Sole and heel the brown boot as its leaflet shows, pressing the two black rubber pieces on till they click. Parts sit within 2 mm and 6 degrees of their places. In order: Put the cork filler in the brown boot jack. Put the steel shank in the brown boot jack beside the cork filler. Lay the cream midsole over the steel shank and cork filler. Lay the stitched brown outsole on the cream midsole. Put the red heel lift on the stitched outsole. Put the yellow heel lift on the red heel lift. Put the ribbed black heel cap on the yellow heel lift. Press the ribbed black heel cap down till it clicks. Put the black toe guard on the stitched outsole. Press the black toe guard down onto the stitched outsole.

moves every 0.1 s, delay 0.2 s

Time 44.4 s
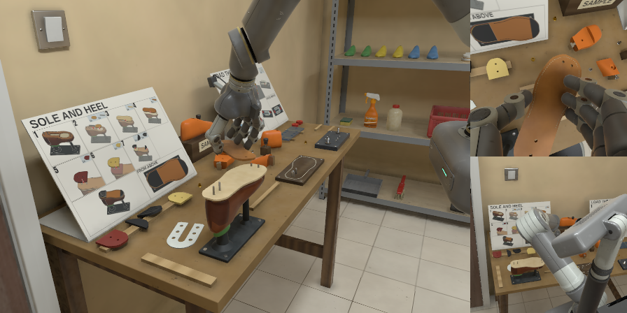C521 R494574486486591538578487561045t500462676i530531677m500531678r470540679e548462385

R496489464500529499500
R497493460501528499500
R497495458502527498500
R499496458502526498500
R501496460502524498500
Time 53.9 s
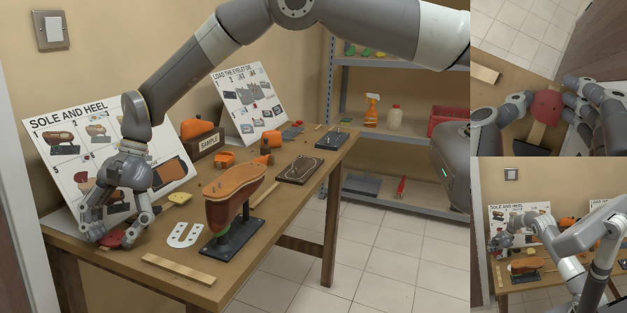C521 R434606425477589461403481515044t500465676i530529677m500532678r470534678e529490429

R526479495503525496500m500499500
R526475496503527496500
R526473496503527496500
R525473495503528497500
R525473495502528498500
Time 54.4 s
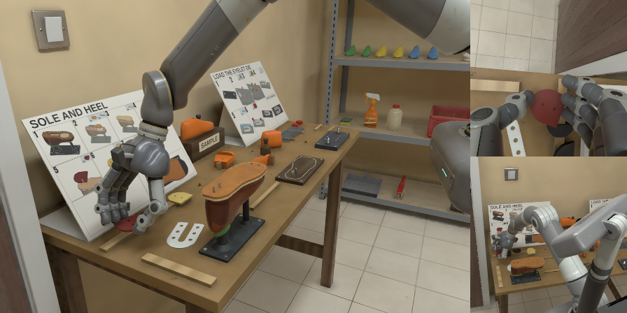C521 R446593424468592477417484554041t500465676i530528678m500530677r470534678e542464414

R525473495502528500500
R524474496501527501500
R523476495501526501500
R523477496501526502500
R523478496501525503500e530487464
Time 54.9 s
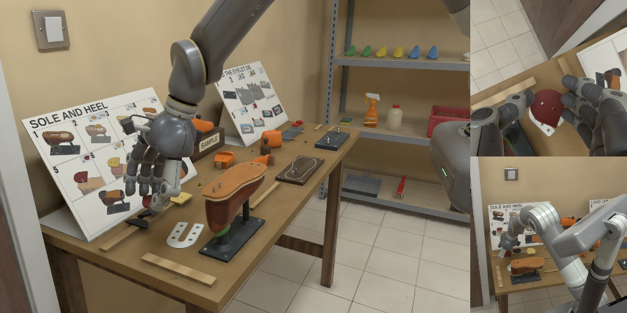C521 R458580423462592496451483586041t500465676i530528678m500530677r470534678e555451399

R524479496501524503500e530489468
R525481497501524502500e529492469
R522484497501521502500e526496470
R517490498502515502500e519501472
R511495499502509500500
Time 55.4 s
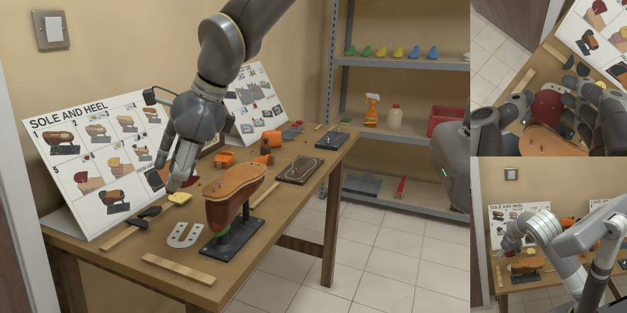C521 R473568421459590517501482598041t500465676i530528678m500530677r470534678e574443380

R504498500
hold
hold
hold
R506501498
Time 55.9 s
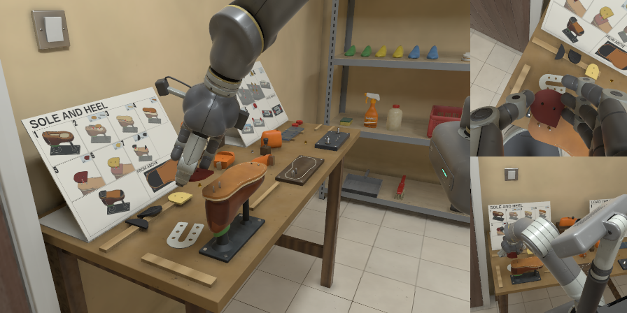C521 R477565421461589523512481597041t500465676i530528678m500530677r470534678e577444374

R513502498
R520503498501500500500
R523505497
R518506497
R512506499
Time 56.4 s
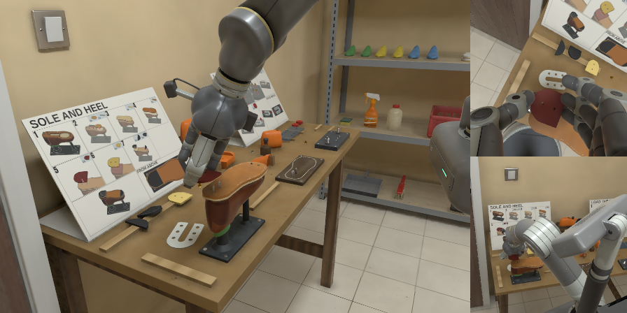C521 R483566420461589523512480597041t500465676i530528678m500530677r470534678e580443374

R505504500500500499500
hold
hold
hold
R500500500
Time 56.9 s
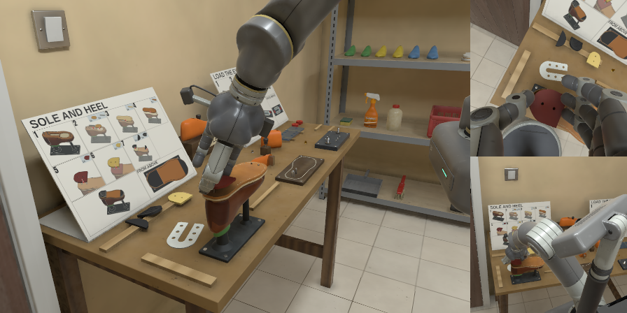C521 R488569420461589523512480597041t500465676i530528678m500530677r470534678e583441374

R500501500
R500503500
R500504500
R500505500
R500505501
R500504501
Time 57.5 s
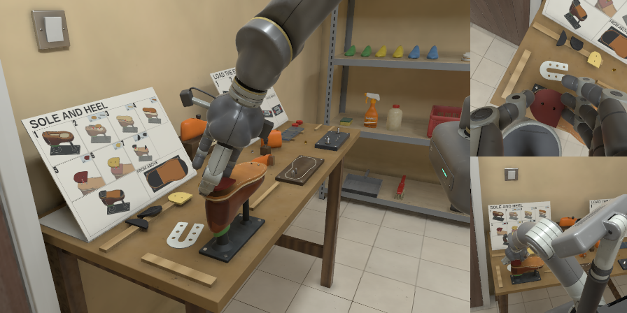C521 R488570419461589523512480597041t500465676i530528678m500530677r470534678e582442374

hold
hold
Rt500502500r500497500
Rt500499500r500499500
Rt500498500i500502500m500502500r500501500
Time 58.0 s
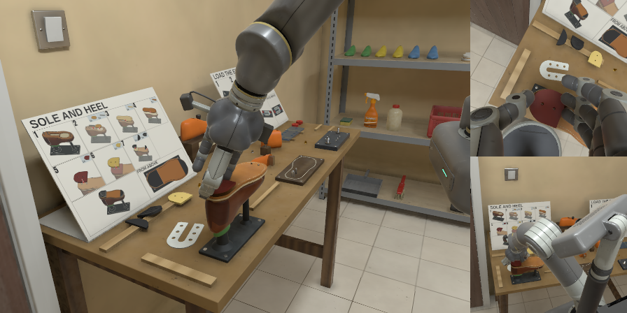C521 R488571420462589524512479597041t500465676i530528678m500530677r470534678e581442374

R500500500t500497500i500503500m500503500r500503500
R501495500t500496500i500505500m500505500r500505500
R501489500t500495500i500509500m500506500r500506500
R500486500t500497500m500506500r500503500
R500488500
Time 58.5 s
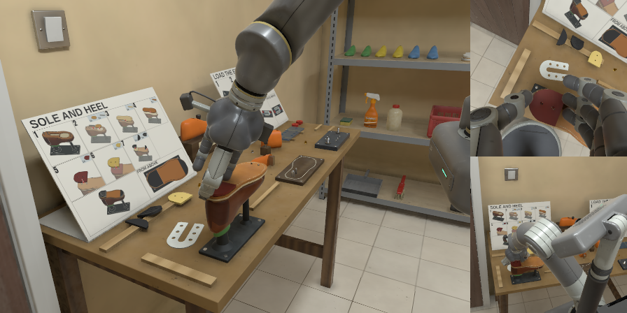C521 R488570420462589523512480597049t500461676i530532678m500534677r470537678e583442374

R500493500m500502501
hold
hold
hold
R494499506500504500500r500499500
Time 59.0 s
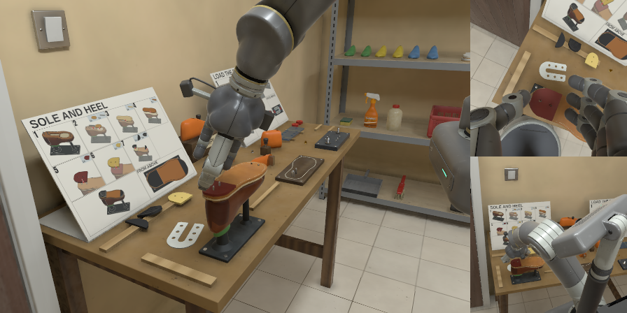C521 R488566419461589523512480597056t500459676i530538678m500539678r470539678e585441374

R488499513500510500500
R481503522499517500500
R478507530498523500500
R478512537498528500500
R479517538498529500500
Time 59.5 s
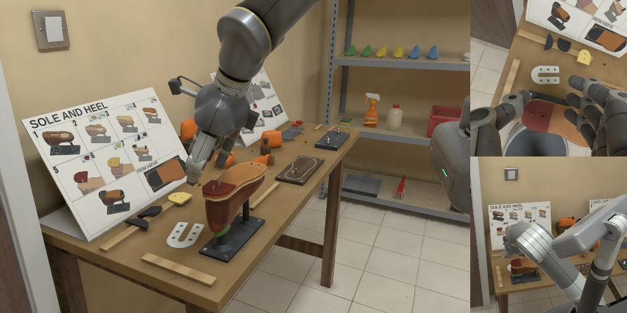C521 R482566427467590529530481593056t500459676i530539678m500539678r470538678e579446369

R481521538498529501500
R483522538498529501500
R484523538498528500500
R484523538499527500500
R485523537500527500500
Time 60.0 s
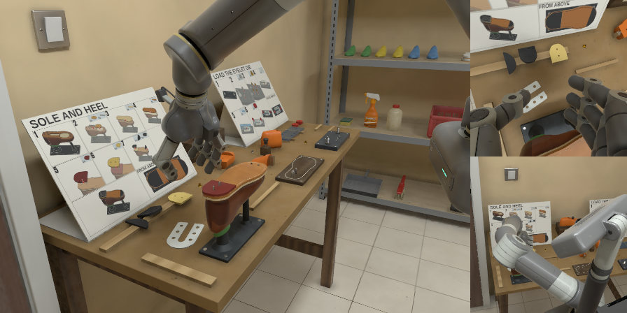C521 R471578450489591539579484559056t500459676i530539678m500539678r470538678e548476364

R487522536500526500500
R487522535501526500500
R487522535502525499500
R487522533502523499500
R489520530502521500500
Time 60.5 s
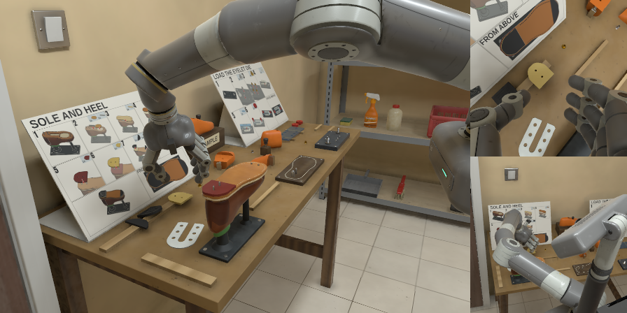C521 R464589468509591541597483517056t500459676i530539678m500539678r470538678e532497376

R493515523502516500500
R496510515502510500500
R497505507501505500500
R499501502
hold
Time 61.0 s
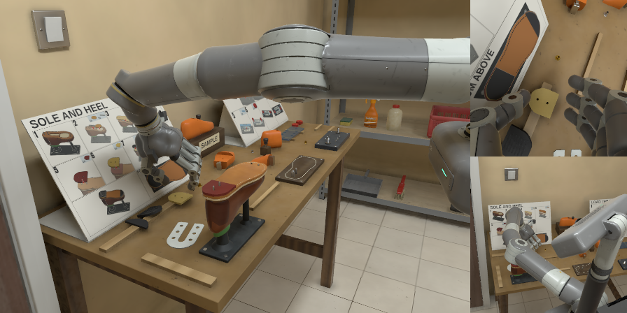C521 R460598480524589539597481485056t500459676i530539678m500539678r470538678e523516397

hold
R500506500
R499512500
R499515500
R500515500
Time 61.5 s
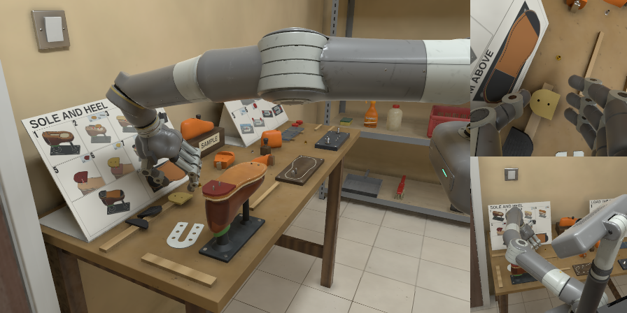C521 R460601480523589539597481486056t500459676i530539678m500539678r470538678e523518398

R500514500
R500511500t500504500i500496500m500495500r500496500
R500506500t500505500i500490500r500490500
R500502500t500505500i500495500m500494500r500495500
Rt500505500i500495500m500494500r500495500
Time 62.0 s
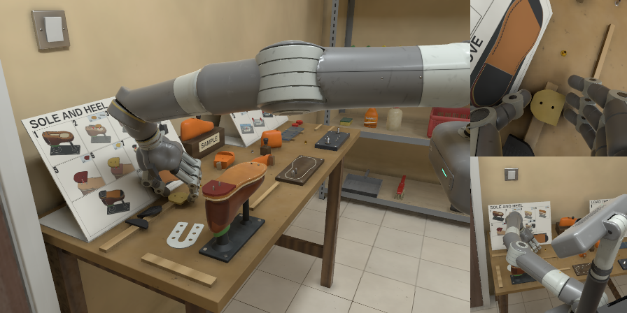C521 R460607480523589539597481486052t500461676i530537678m500536678r470536678e522521398

Rt500501500i500501500m500499500r500499500
Rt500503500i500499500m500500499r500498500
Rt500504499i500498500m500499499r500496499
R500499500
R501492499500498500500t500505499i500498500m500498500r500495499
R501484496500496501500
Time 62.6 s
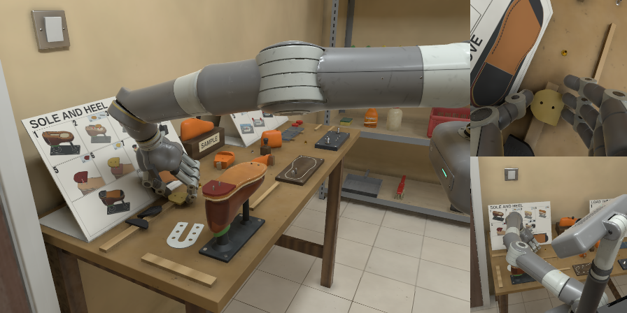C521 R460607480523589539597481486044t500464676i530531678m500531678r470533678e522521398

R503479486499489501500i500499500
R505478477499482501500i500499500m500499500r500494499
R507477471499478502500
R508477468499476501500
R510476467499474500500
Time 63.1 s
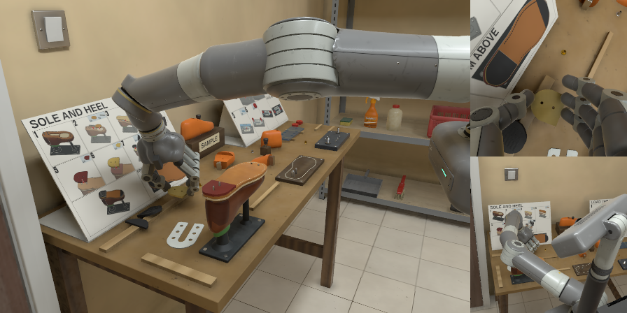C521 R461598473513590541598483506041t500465676i530528678m500529678r470533678e528506382

R510475466499472500500
R511473465499471500500
R512472465499471499500
R513471465500471498500
R513471465500470499500
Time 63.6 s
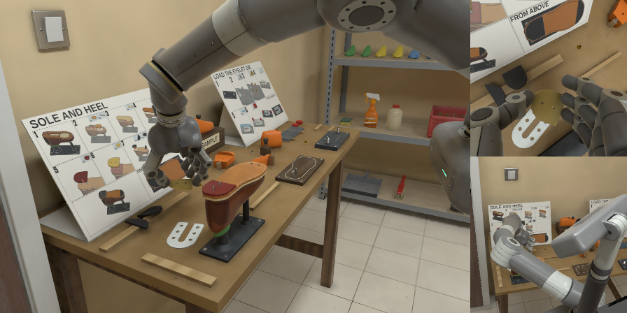C521 R466584454489591540582485556040t500465676i530528678m500529678r470532678e545479368

R513473464501470499500
R514474465502470500500
R515478466503471500500
R515482470503475500500
R513491477502481500500
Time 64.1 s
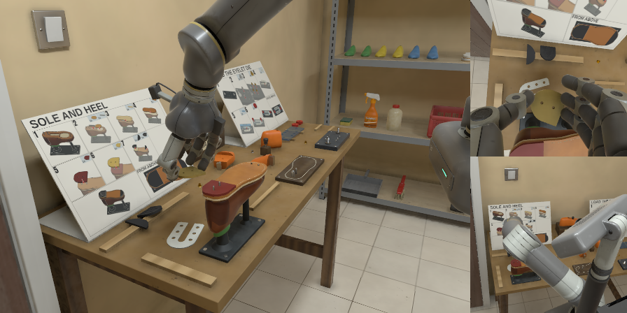C521 R474569434469590530537482591040t500465676i530528678m500529678r470532678e568451371

R510498485501487500500
R506500493500494500500
hold
hold
hold
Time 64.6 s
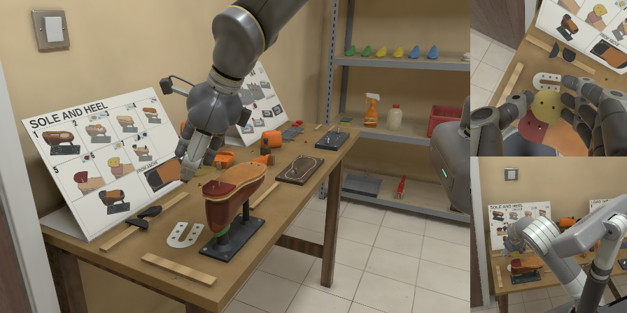C521 R479565425461589524512479597040t500465676i530528678m500529678r470532678e577443376

hold
hold
R505501497
R511503493
R517504490501499499500
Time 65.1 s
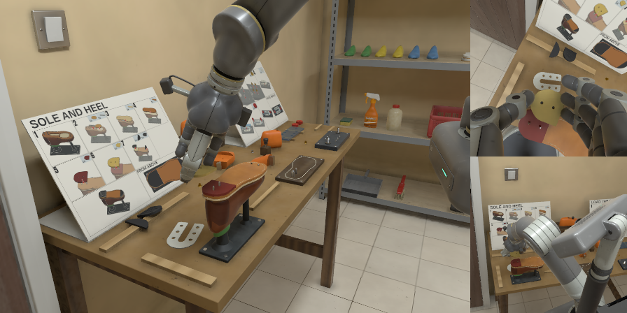C521 R480566425462589524512480597040t500465676i530528678m500529678r470532678e577443376

R521505488502499499500
R517506490
R510506494
R504504498
hold
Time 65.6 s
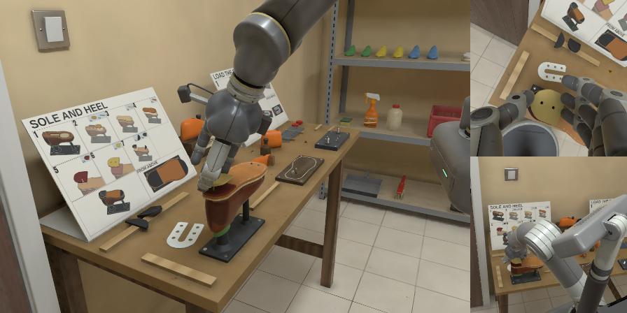C521 R488568420462589525511478597040t500465676i530528678m500529677r470532678e583442373

hold
hold
R500501501
R500502500
R500503500
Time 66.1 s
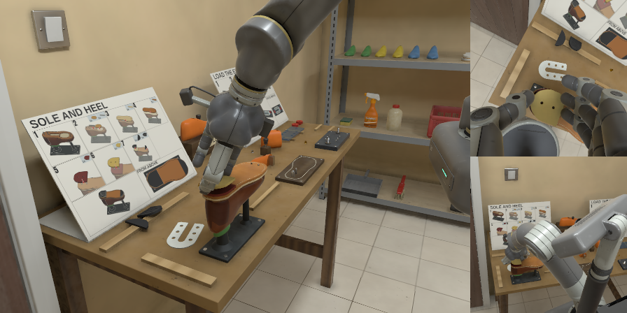C521 R488569420462589525511478597040t500465676i530528678m500529677r470532678e583442372

R500503500
R500504500
R501505500
R500504500
hold
